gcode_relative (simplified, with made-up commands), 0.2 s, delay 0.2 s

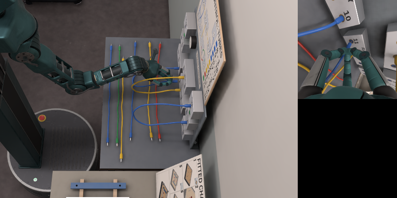R 636 94 912, 81 -13 -58, 27 -79 55, 0, tips 0 -9 152, 2 1 151, -7 4 153. Base. Camera 426 -769 2428, 7 45 -89, 100 -3 6

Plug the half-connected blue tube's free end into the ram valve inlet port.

G91 G1 X9.9 Y-0.3 Z-1.0 A-0.2 B-2.1 C-0.3 S46.0
